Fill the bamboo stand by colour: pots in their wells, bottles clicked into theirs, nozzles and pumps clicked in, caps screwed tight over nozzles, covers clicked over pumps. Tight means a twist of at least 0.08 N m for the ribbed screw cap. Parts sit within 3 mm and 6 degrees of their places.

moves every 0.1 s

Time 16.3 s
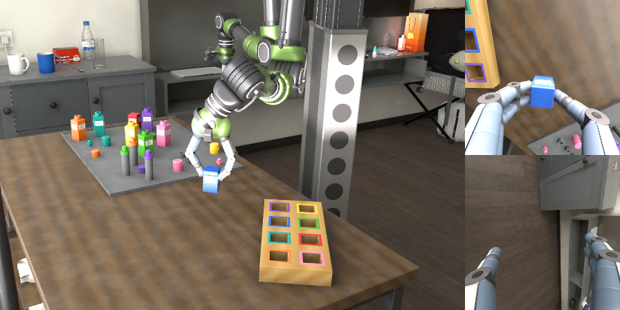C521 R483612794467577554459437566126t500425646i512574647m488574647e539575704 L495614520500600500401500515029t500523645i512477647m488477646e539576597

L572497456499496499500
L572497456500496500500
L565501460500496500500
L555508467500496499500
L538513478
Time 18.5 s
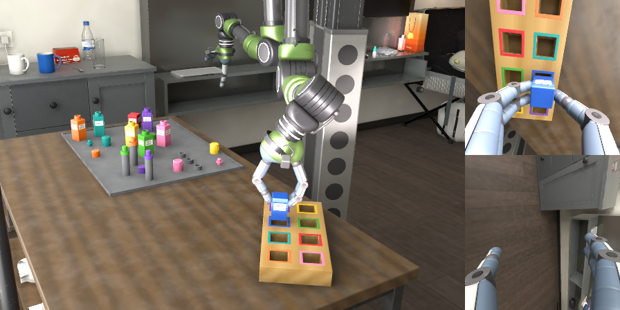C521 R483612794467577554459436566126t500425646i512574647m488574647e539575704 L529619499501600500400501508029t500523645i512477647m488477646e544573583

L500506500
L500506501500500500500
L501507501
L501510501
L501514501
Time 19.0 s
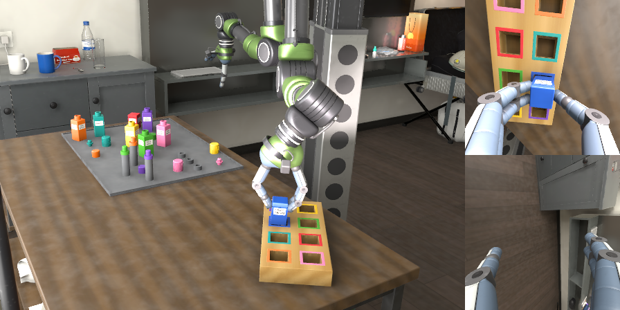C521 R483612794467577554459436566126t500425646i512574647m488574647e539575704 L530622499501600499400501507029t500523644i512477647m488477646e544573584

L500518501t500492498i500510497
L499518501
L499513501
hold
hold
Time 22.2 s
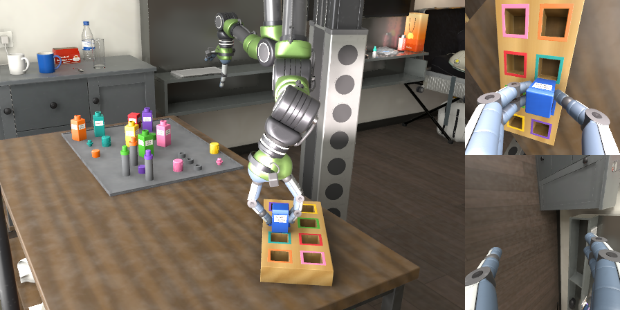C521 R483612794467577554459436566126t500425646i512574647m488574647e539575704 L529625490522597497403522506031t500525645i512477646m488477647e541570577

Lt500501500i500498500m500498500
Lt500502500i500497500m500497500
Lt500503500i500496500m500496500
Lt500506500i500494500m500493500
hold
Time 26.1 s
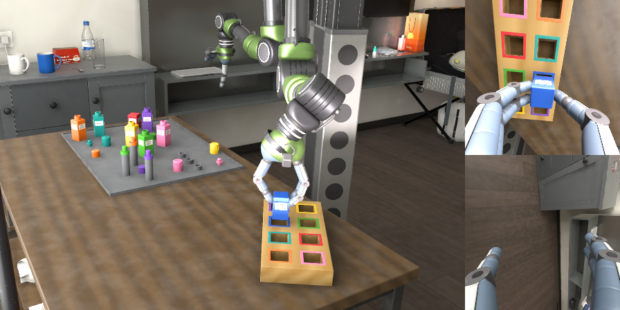C521 R483612794467577554459436566126t500425646i512574647m488574647e539575704 L530618498502600499400502507029t500523645i512477646m488477647e545572583

hold
hold
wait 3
L500502501499500500500
L499505502499500499500
L499507502
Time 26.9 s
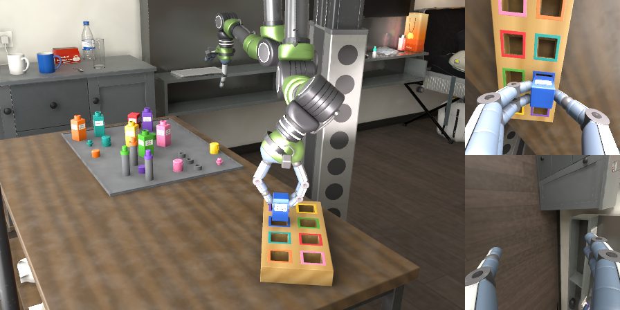C521 R483612794467577554459436566126t500425646i512574647m488574647e539575704 L530619499502600499400502507029t500523645i512477646m488477647e544573584

L500506501
L500503501499500500500
hold
hold
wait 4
L501500500
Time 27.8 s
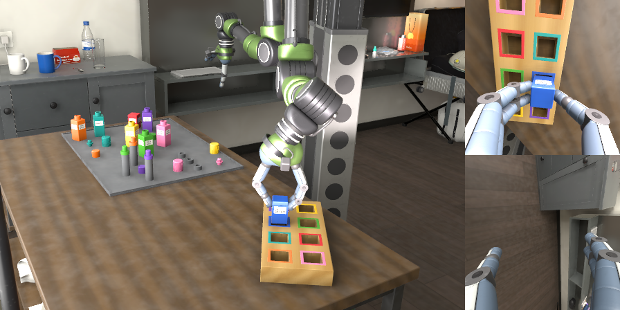C521 R483612794467577554459436566126t500425646i512574647m488574647e539575704 L530621499502600498400503507029t500523645i512477646m488477647e544573585

L501501500501499500500
L501503500
L501505500
L501510501m500509497
L500513501
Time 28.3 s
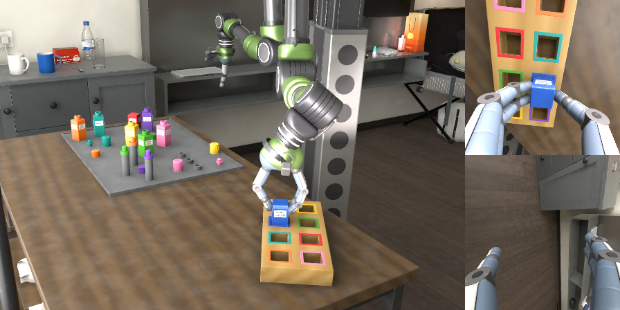C521 R483612794467577554459436566126t500425646i512574647m488574647e539575704 L530624499502600499400503506029t500523645i512477646m488477646e544573584

L500515501
L500513501
hold
L501503501
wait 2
Lt500495499i500504499m500504499
L500499501t500499500i500501500m500500501
L500498501t500502500i500498500m500499500
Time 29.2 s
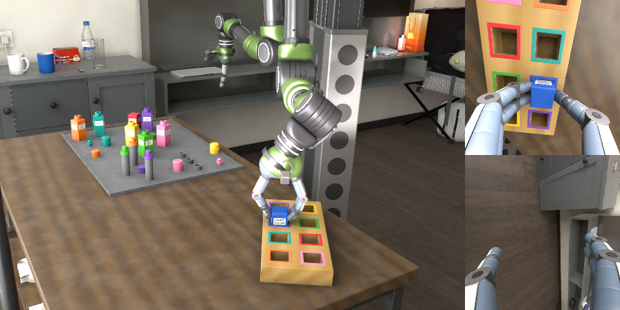C521 R483612794467577554459437566126t500425646i512574647m488574647e539575704 L530628499502600499400502506030t500524645i512476646m488476647e544573584

L500495501t500503500i500497500m500497500
L501484501t500504500i500496500m500496500
L499471503500501501500t500506500i500495500m500494500
L491459516500505501500
L481455532500510500500i500497500
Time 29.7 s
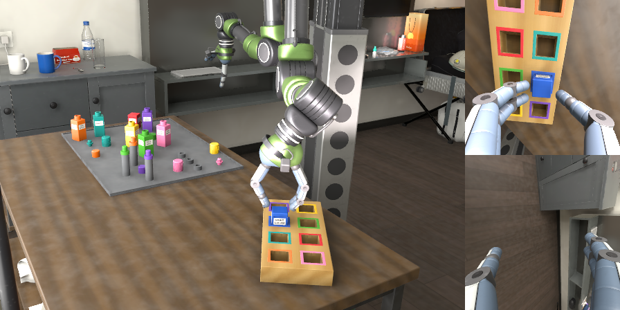C521 R483612794467577554459436566126t500425646i512574647m488574647e539575704 L529619500502600499400502508043t500530645i512471647m488470647e544573585

L469466550500515500500t500502500
L463481562500517500500
L459494569501518500500
L458498571501518500500
L457500571501518500500
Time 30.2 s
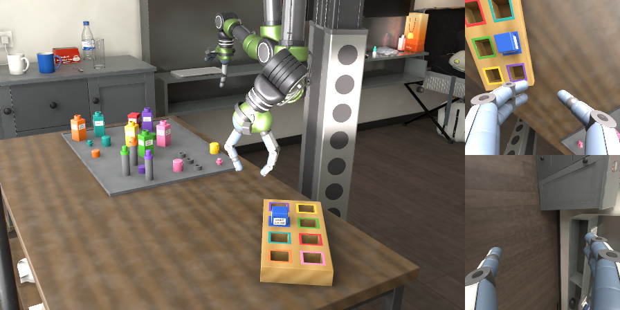C521 R483612794467577554459436566126t500425646i512574647m488574647e539575704 L513610525502600498405503532046t500532645i512469647m488469647e542576603

L457500570501518501500
L458501570501518501500
L458501570501518501500
L458501570501519501500
L457500570501518501500
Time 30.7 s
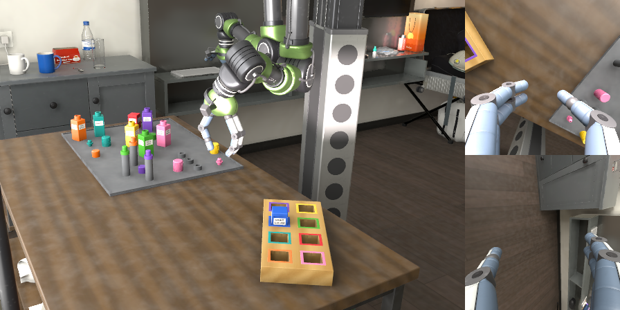C521 R483612794467577554459437566126t500425646i512574647m488574647e539575704 L494610556502600497417503556046t500532645i512469647m488469647e549576620

L457500569501518501500
L457501569501518501500
L457501570501518501500
L457501570501518501500
L457500570502518501500
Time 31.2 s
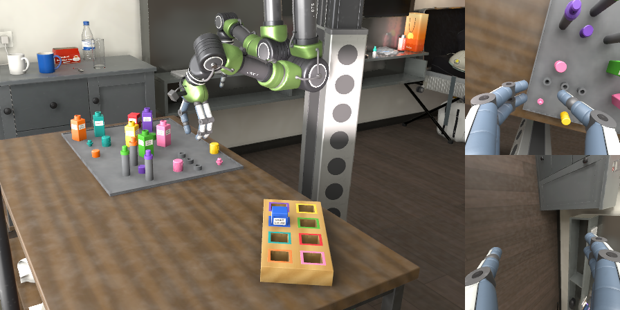C521 R483612794467577554459437566126t500425646i512574647m488574647e539575704 L475611586501600497436503577046t500532645i512469647m488469647e557575619

L457500570502519501500
L457501570502519501500
L456501570501518501500
L456501570501518500500
L456500570501518500500
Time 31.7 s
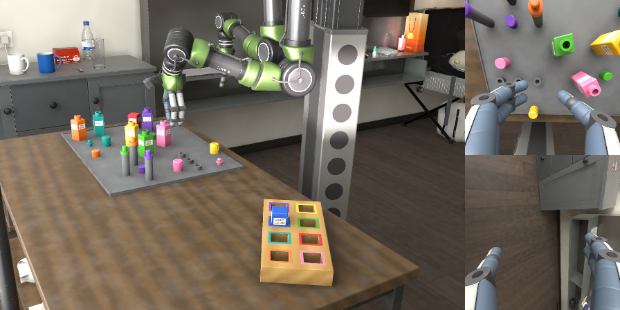C521 R483612794467577554459437566126t500425646i512574647m488574647e539575704 L456611617501600497460503591046t500532645i512469647m488469647e546577611

L457500570502518500500
L457500570502518501500
L457499571502518501500
L456499571501518501500
L456499571501518500500
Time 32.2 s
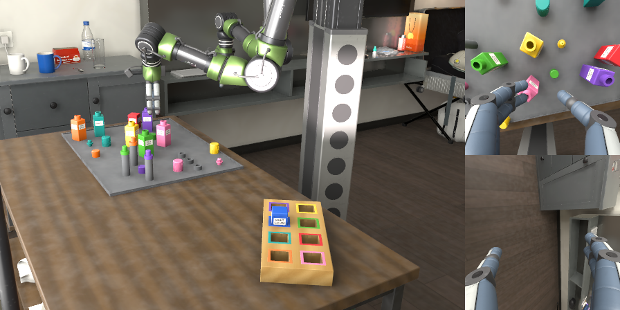C521 R483612794467577554459437566126t500425646i512574647m488574647e539575704 L437611647500600498486502599046t500532645i512469647m488469647e522574615

L457500570501518500500
L457503569501518500500
L460507566501518501500
L467516553501515501500
L477523538501512501500
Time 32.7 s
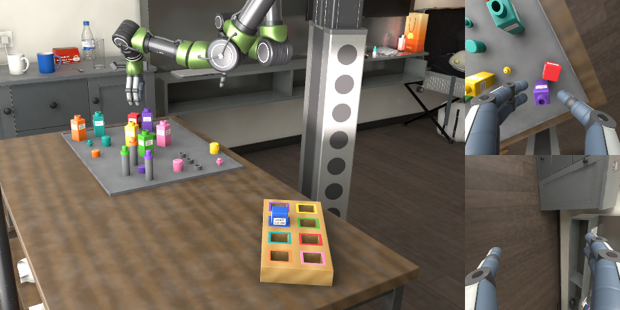C521 R483612795467577554459437566126t500425646i512574647m488574647e539575704 L419614676500600498513502599046t500532645i512469647m488469647e497562629

L488524520501507501500
L494518509
L499510502
hold
hold
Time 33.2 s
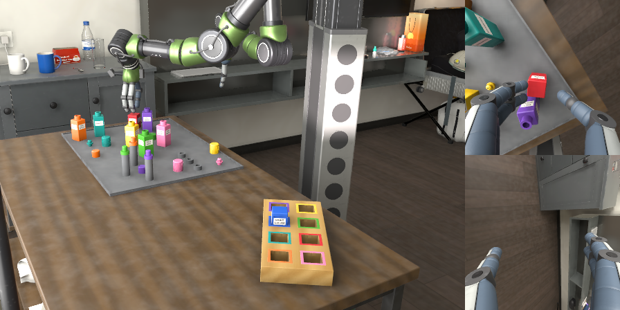C521 R483612794467577554459437566126t500425646i512574647m488574647e539575704 L415621682500600499519501598046t500532645i512469647m488469647e492558632

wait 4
L501499498
hold
L501499498
hold
hold
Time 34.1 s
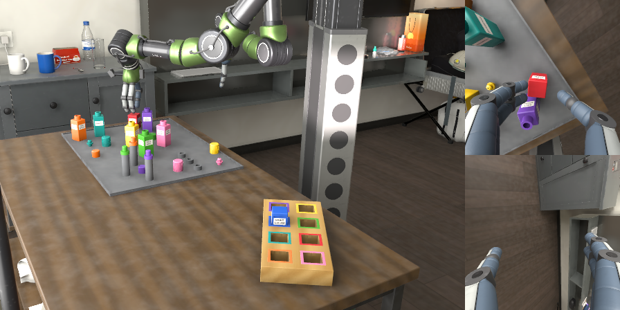C521 R483612794467577554459437566126t500425646i512574647m488574647e539575704 L415621681500600499519501598046t500532645i512469647m488469647e492558632

L502501496500501500500
L502502493500502500500
L502504491
L501505492500502500500
L501510494
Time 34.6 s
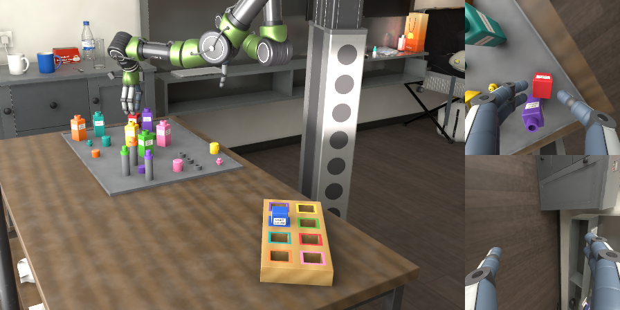C521 R483612794467577554459437566126t500425646i512574647m488574647e539575704 L416623679500600499521501598046t500532645i512469647m488469647e493559631

L501514497
L501515498
L501513499
L501508499
hold
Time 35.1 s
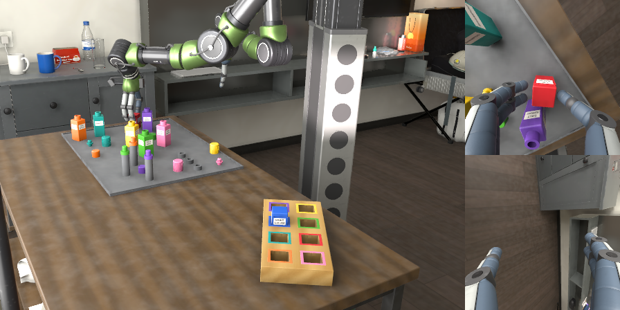C521 R483612795467577554459437566126t500425646i512574647m488574647e539575704 L416629678500600499522501598046t500532645i512469647m488469647e492558631

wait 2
Lt500496500i500505500m500505500
hold
Lt500496500i500505500m500505500
Lt500496500i500505500m500505500
Lt500496500i500505500m500505500
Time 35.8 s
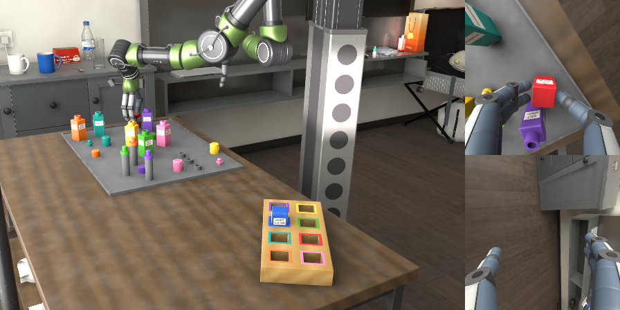C521 R483612794467577554459437566126t500425646i512574647m488574647e539575704 L416629678500600499522501598035t500527645i512475647m488475647e492558631

Lt500496500i500505500m500505500
Lt500501500i500505500m500505500
Lt500498499i500501499m500502499
Lt500493498i500504498m500504498
Lt500488497i500506498m500506498
L501492500i500507498m500507498
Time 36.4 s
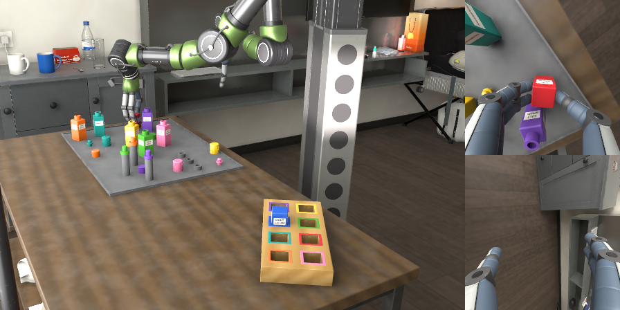C521 R483612794467577554459437566126t500425646i512574647m488574647e539575704 L416629678500600499522501598030t500525645i512478646m488478646e492558631

L501479500i500508498m500508498
L501460499500498500500
L501441499500495500500
L504430494500492500500
L511429484500488500500
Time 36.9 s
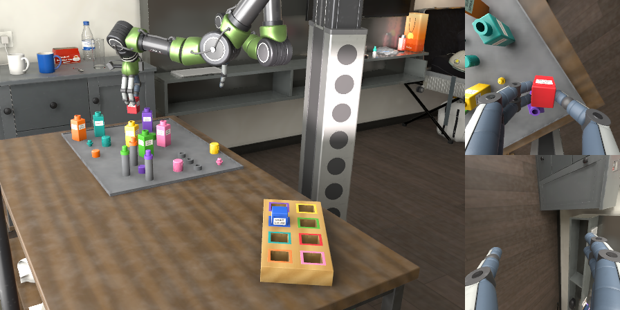C521 R483612795467577554459437566126t500425646i512574647m488574647e539575704 L416611678500600499517501599029t500525645i512478646m488478646e494560630

L522444468500486500500
L532466451500485500500
L540486438500485499500
L544498432500484499500
L545503431500484499500
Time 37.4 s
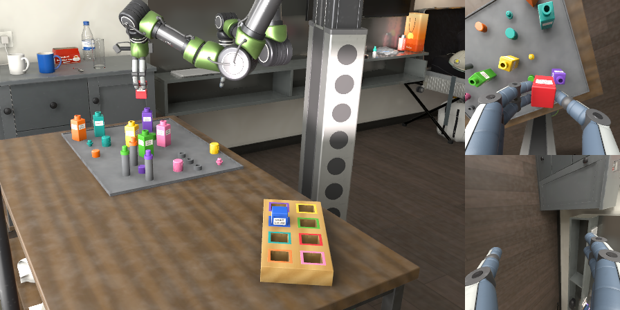C521 R483612794467577554459437566126t500425646i512574647m488574647e539575704 L429596658500600499495501600029t500525645i512478646m488478646e509569620

L545505432500484500500
L545506432500485500500
L545506432499485499500
L545506432499485499500
L545505432499484499500
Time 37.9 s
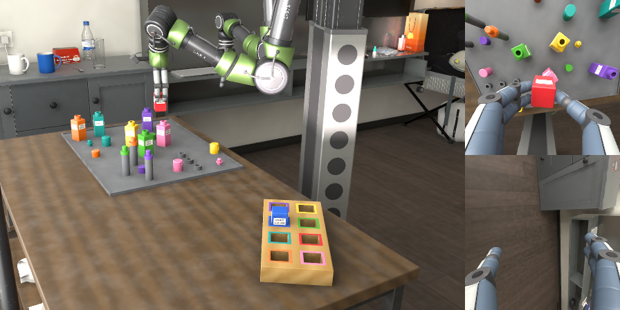C521 R483612794467577554459437566126t500425646i512574647m488574647e539575704 L448598628500600499472500596029t500525645i512478646m488478646e533576611

L545506432499484500500
L545505432499484500500
L545506432499484499500
L544505432499485499500
L544506432499485499500
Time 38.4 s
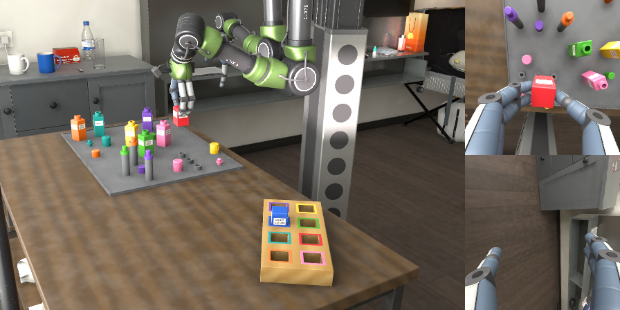C521 R483612794467577554459437566126t500425646i512574647m488574647e539575704 L468600599500600500449501586029t500525645i512478646m488478646e550576613

L544505431499485500500
L545506432498484501500
L545506432496484504500
L546506433494484506500
L545505433491484507500
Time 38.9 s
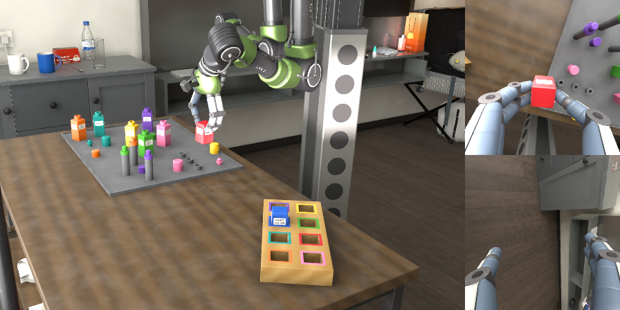C521 R483612794467577554459437566126t500425646i512574647m488574647e539575704 L487602569496600497431500572029t500525645i512478646m488478646e552576621

L545505433490484506500
L545506432491485504500
L545506432492485502500
L545506431494484501500
L544506431495484500500
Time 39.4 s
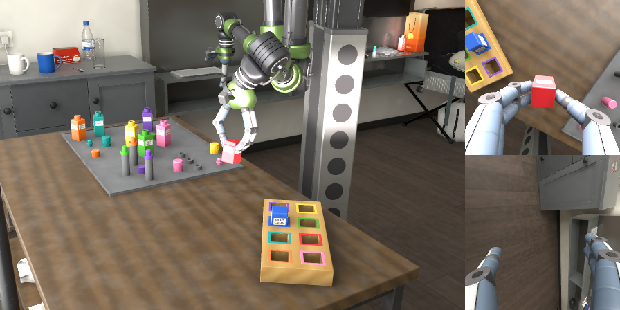C521 R483612794467577554459437566126t500425646i512574647m488574647e539575704 L506604540492598484416502554029t500525645i512478646m488478646e546576618

L544505431497484499500
L544505431499484498500
L545505431502484498500
L545505431505484498500
L545505431509484498500
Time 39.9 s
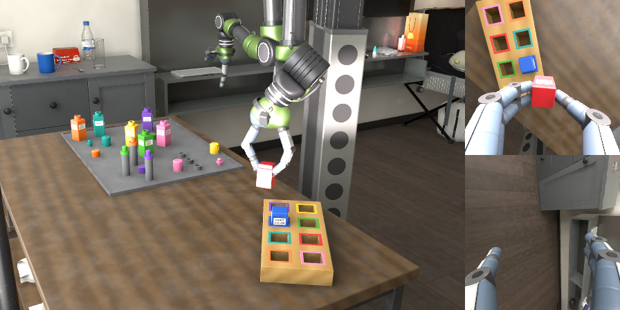C521 R483612794467577554459437566126t500425646i512574647m488574647e539575704 L525606510498599483405503532029t500525645i512478646m488478646e544575596

L544506431511485498500
L543509432512485499500
L537515441510486499500
L528523457506488500500
L518526474502492500500
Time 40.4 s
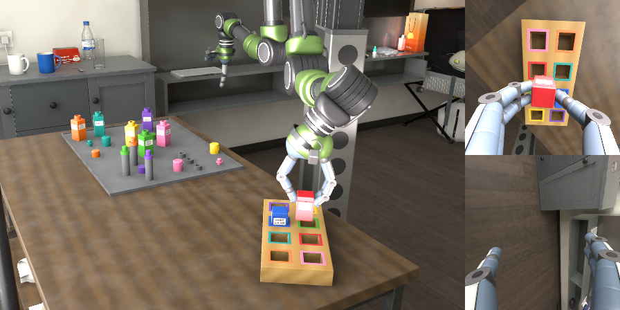C521 R483612794466577554459436566126t500425646i512574647m488574647e539575704 L542612483501600500401501511029t500525645i512478646m488478646e549565566

L509522488
L504514496
hold
R500500501 L500502501
hold
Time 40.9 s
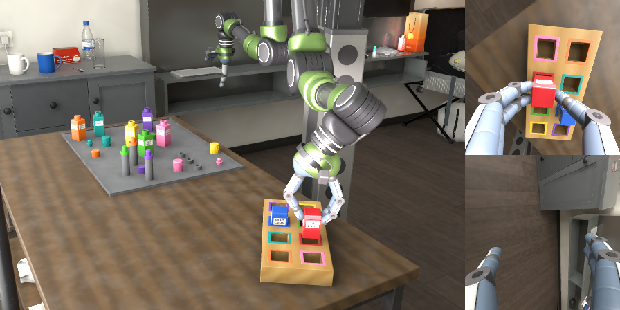C521 R483612794467577554459436566126t500425646i512574647m488574647e539575704 L545618479501600500400501507029t500525645i512478646m488478646e550564564

L500499501499500500500
hold
hold
hold
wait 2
L500499503
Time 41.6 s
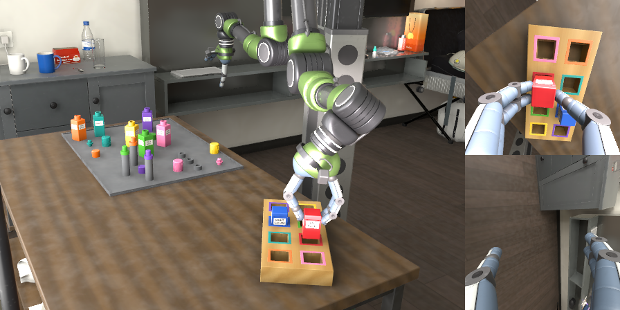C521 R483612794467577554459436566126t500425646i512574647m488574647e539575704 L545618479501600499400501507029t500525645i512478646m488478646e550564564

hold
hold
hold
L500499501
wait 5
L501501502500500499500
L502504503499500499500
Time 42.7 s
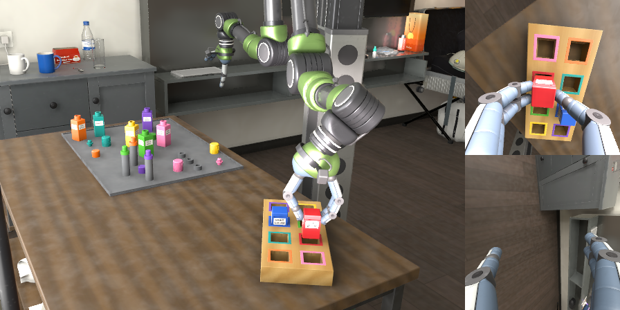C521 R483612794467577554459436566126t500425646i512574647m488574647e539575704 L545619480501600499400502507029t500525645i512478646m488478646e550564565

L501506503
L501506502
L501506501
L501507501
L501511501
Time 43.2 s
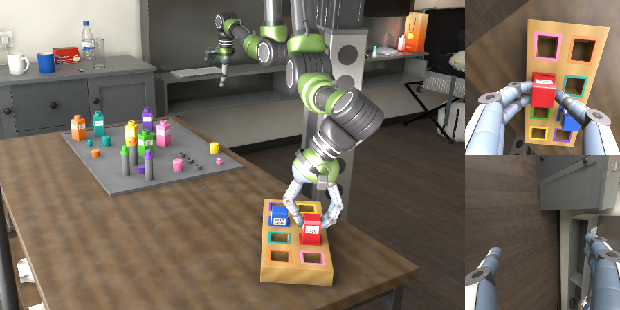C521 R483612794467577554459436566126t500425646i512574647m488574647e539575704 L545622480502600498400502507029t500525645i512478646m488478646e550565565

L500514501
L500514501
L500512501
L500507501
hold
